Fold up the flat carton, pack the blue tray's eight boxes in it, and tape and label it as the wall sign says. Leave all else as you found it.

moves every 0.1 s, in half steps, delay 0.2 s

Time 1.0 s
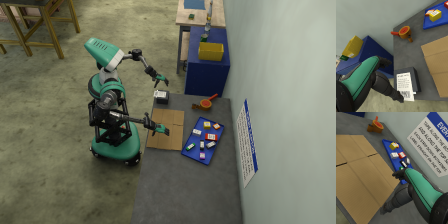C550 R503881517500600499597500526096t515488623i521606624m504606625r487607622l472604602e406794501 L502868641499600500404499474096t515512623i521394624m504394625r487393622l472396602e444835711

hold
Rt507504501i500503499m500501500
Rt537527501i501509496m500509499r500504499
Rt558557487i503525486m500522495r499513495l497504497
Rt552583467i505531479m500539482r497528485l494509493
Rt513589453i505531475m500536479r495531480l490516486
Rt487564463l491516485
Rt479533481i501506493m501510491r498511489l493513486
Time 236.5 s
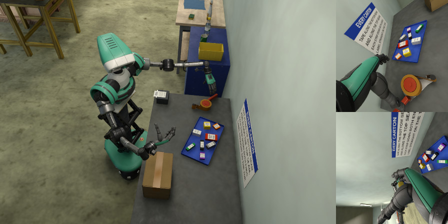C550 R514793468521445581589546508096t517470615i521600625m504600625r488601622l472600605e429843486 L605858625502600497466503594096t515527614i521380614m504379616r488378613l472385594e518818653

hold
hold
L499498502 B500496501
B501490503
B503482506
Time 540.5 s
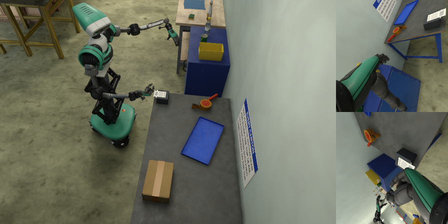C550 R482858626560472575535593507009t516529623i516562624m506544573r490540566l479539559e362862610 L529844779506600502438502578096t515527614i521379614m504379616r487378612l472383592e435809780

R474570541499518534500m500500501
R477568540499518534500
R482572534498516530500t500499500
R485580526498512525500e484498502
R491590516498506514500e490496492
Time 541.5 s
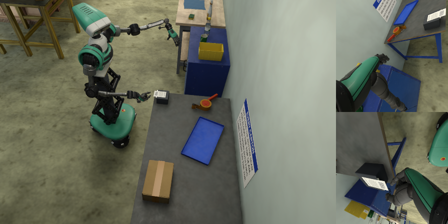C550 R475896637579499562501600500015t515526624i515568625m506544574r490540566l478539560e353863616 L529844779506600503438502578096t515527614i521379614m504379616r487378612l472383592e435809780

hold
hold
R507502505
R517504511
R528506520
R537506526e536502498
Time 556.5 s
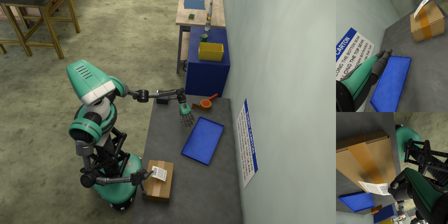C550 R489867428570535562446583515000t515544623i517552625m506545563r490543556l478542551e392857411 L545859535505600497466505594029t556396575i527356597m504347602r482355598l460377585e465845583

L449516399497514501500
L449518399497512501500
L451516399497512501500
L450516397497514501500
L449516399497514503500
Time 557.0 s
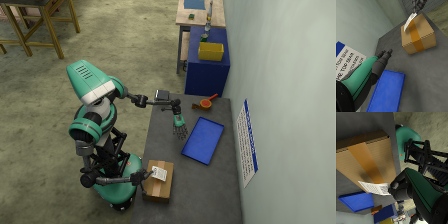C550 R489867428570535562446583515000t515544623i517552625m506545563r490543556l478542551e392857411 L531864506503600494478507597029t556396575i527356597m504347602r482355598l460377585e463851573

L449516399496514500500
L449516399496512500500e501502466
L450516397497514501500e510492476
L453516400497514501500e522480483
L453516405496512500500e521478481
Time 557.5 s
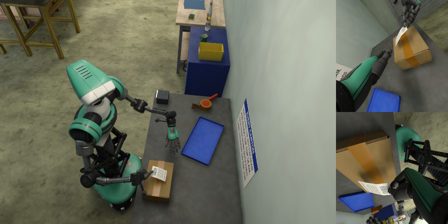C550 R489867428570535562446583515000t515544623i517552625m506545563r490543556l478542551e392857411 L519868482502600492489509599029t556396575i527356597m504347602r482355598l460377585e463852563

L461514421496510500500e518478484
L471508445e518480488
L485504470498504499500e514484497
L494502489
hold
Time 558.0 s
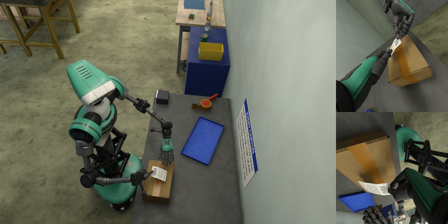C550 R489867428570535562446583515000t515544623i517552625m506545563r490543556l478542551e392857411 L511871464500599490497510599029t556396575i527356597m504347602r482355598l460377585e468846560

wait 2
Rt510534479i510459471
R500500500 L500500500
R502506501 L498504495
R503514503496498500500 L495512487
R503524503494498500500 L493520475
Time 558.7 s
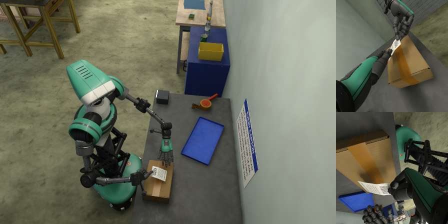C550 R490868428570535562446583515000t515544623i517552625m506545563r490543556l478542551e392857411 L510872463501599489497511599029t556396575i527356597m504347602r482355598l460377585e468846560

R503532503492498499500 L490526468
R505536504491498501500 L488530462
R507534503490498502500 L489532465
R508522501494500504500 L491536475
R509514499499500508500 L494540484
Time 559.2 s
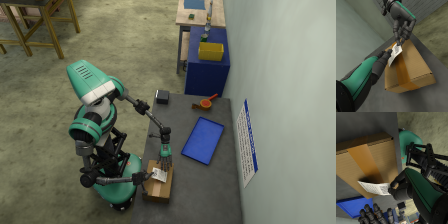C550 R491875429569539561445583508000t515544623i517552625m506545563r490543556l478542551e392857412 L508879456500599490497510599029t556396575i527356597m504347602r482355598l460377585e466847554

R509506499502500512500 L497544492
R511504500501500513500 L499546497500500500500
R509502499500500511500 L500546500
R507502499501500507500 L500542500
L500536500
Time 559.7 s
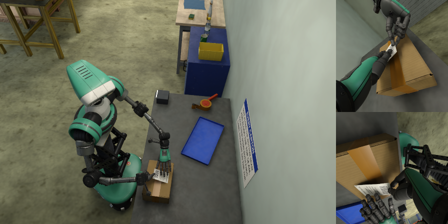C550 R493878429565546561438578508000t515544623i517552625m506545563r490543556l478542551e397856412 L508890454500599490497510599030t556396575i527356597m504347602r482355598l460377585e464850552

Rt510533480i510459470 L499530502i499500500
L499524502i499502502
L499520502i499503504
R500498500500500500500 Li499505505
Li499504505
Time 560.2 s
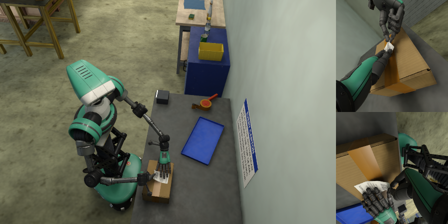C550 R493878429564546561437577508000t517543623i517552625m506545563r490543556l478542551e398856412 L507896453500599487497513599032t556396575i528353592m504345600r482355598l460377585e462851551

Li498506507m501502502
Li499504505
Li498505507m501503503
Li498506507
Rt505527486i507467480 Li498507508
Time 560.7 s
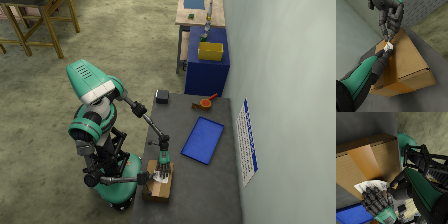C550 R493878429564546561437577508000t517543623i517552625m506545563r490543556l478542551e398856412 L507896453500599486497514599032t556396575i528353592m504345600r482355598l460377585e462851552

Rt502510496i502488495 Li498509510m501503504
Rt500499500i500501500 L501510503i498508509m501503504
Ri500502500
Rt500499500i500502500 Li497508509
Rt500498500i499502500 Li497508509
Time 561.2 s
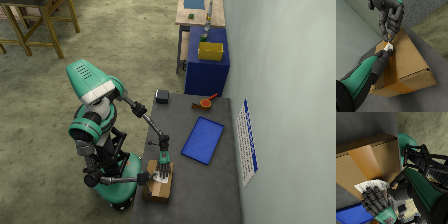C550 R493878429564546561437577508000t517541624i517554625m506545563r490543556l478542551e398856412 L507896453500599486497514599031t556396575i528355594m504346601r482355598l460377585e462851551

Rt500494500i499505499m500500502r500499501l500499501 Li497509509m501504504
Rt499490501i499509499r500500503 Li496509509
Rt499491501i499510499m500499507r500499504l501498505 Li496509509
Rt499493501i499508499m500499504r500497504l501499503 Li496509509
Rt499496500m500499507r500498506l501499506 Lm501503504
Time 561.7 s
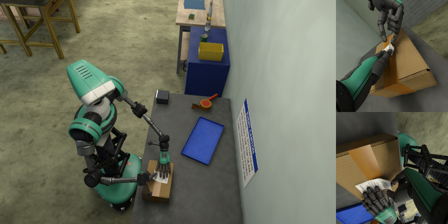C550 R493878429564546561437577508008t516532624i516566625m506544567r490542559l478540553e398856412 L507896453500599486498514599029t556396575i528357597m504347602r482355598l460377585e462851551

Ri499501499m500500505 Li495508509
Rm500500505r500500504l500499504 Li495508509
Ri499498500l500500502
Ri499497500r500500502 Li495507507
Ri499496500m500500501r500500501l501500501
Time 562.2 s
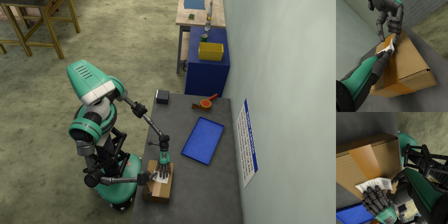C550 R493878429564546561437577508012t515529624i515569625m506544573r490540565l478539559e398856412 L507896453501599486498514599029t556396575i528358598m504346602r482355598l460377585e462851551

Li494507507
Ri500497500
R496502500 Li494506506m502504504
R491502501i500497500
R484500502i500498500
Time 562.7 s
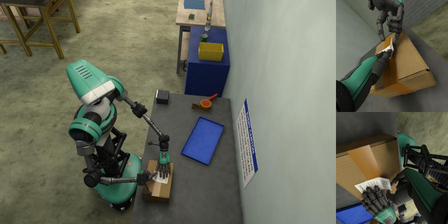C550 R493878429564546561437577508011t515529624i515566625m506543574r490540566l479539560e398856412 L507896453500599486498514599029t555396574i527358599m504346602r482355598l460377585e462851551

R482500501
R481500503 Li495506505
R479500498 Li495505505
R469492476 Li495505504m503504505
R457486452 Li496504503
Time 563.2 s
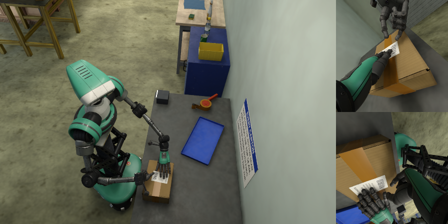C550 R487878429564546561437577508010t515529624i515564625m506543574r490540566l479539560e393857411 L507896453501599486498514599029t555396574i526358599m504346601r482355598l460377585e462851551

R448480433e449466457 L503506503508498501500i496504503
R447480426e443448444 L501500503510498502500i496504504
R451480430e446444447 L488494504513498501500i497503503
R459482442e458452461 L472492504i498502503m501504504
R475490466e475470477 L458498506508498501500i499501501
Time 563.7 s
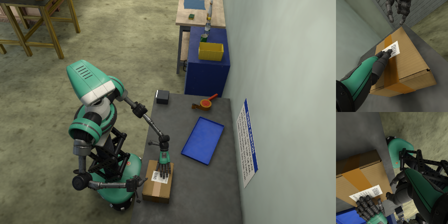C550 R476873413564546561437577508010t515529624i515564625m506543574r490540566l479539560e381848402 L507895453500599489497511599028t556396574i524360600m504347602r482355598l460377585e462851551

R490494487 L454506507i500500501
L463518506i501500500m504504504
L479528504i501499500
L488528504
Li504501501m507506507
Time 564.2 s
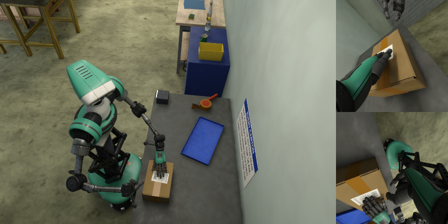C550 R473872409564546561437577508010t515529624i515564625m506543574r490540566l479539560e377844399 L499896454501599489494511599031t556396574i520357597m500344599r482355597l460377585e459855555

L488506502i505502502m508506507
L486492503i506502502m508507508
L470490505m509507508
L456494507i507500499m508507508
L449502507i508499498
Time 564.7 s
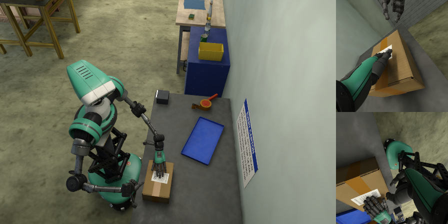C550 R473872409564546561437577508010t515529624i515564625m506543574r490540566l479539560e377844399 L497895454500599490494510599028t556396574i523359600m504347602r482355597l460377585e459855556

L454510507i508499496
L466522503i506498496m505505505
L480530502i503499496m505505505
L488526504i502500498m508506506
L488514502i501501499m509508508
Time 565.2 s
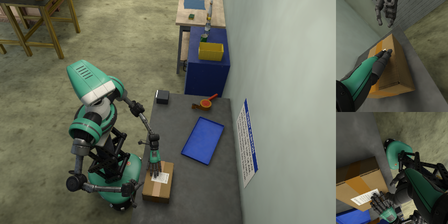C550 R473872409564546561437577508010t515529624i515564625m506543574r490540566l479539560e377844399 L490896456501599489493511599031t556396574i530357596m502344599r482354596l460377585e455858560

L488488502i500501500m510509510
L488460504
L490444504i497500501m510509510
L496442505i496499502m502503503
L499464502i497500502m495496496
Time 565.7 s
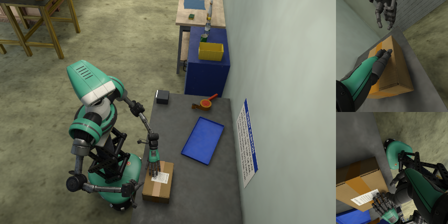C550 R472872409564546561437577508010t515529624i515564625m506543574r490540566l479539560e377844399 L488889456500600492495508600026t556396574i529358596m511353608r482355597l460377585e457857560

L500486500i498501503m493494494
Li499500500
Lm497498497
Rt500496500i500504500 L499498502i500499499
R495494496t500491500i500509500 L497494512
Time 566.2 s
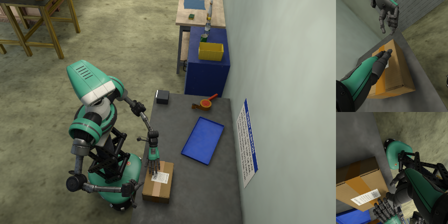C550 R472872409564546561437577508010t515529624i515564625m506543574r490540566l479539560e377844399 L488885456500600493496507600029t556396574i527357597m504347603r482355597l460377585e458856559

R490486487t500486500i500514500 L494490524
R480472476t500483500i500517500e482468482 L488480545
R469462465499500502500t500487500i500513500e470444468 L482470564498500499500
R465454459e468438467 L477462577
R467456460e471448475 L475460585498500499500
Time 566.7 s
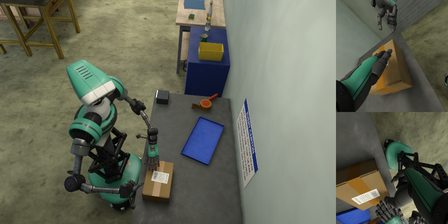C550 R468866403564546561437577508039t515510624i515584625m506544574r490540566l479539560e374838395 L485880466501600491496509600029t556396574i527357597m504347602r482355597l460377585e457856567

R476466470e478462484 L476460583
R485478483e487474490 L479466576497502501500
R494490493e493486495 L486474555
R497498497 L490484535
L496492516
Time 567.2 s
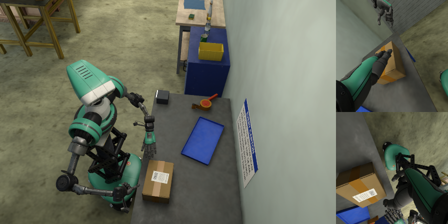C550 R463859398564546561437577508041t515508624i515585625m506544574r490540566l479539560e369829391 L480872483501599489497511599029t556396574i527357597m504347602r482355597l460377585e453855585

hold
hold
hold
hold
hold
